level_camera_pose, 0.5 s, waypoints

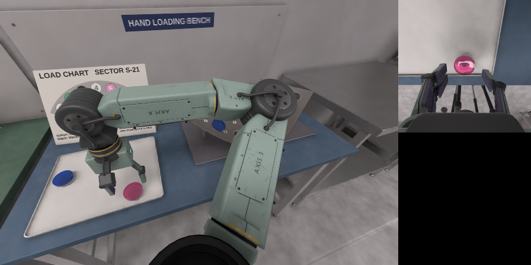R -208 406 233, 0 100 0, 95 0 30, 74. Base. Head 0 42. Camera 1336, 0 67 74, 100 0 0
R448602308500600500595500530074 B500500500 E500500

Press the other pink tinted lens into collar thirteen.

R448613308500600500595500530074 B499500500
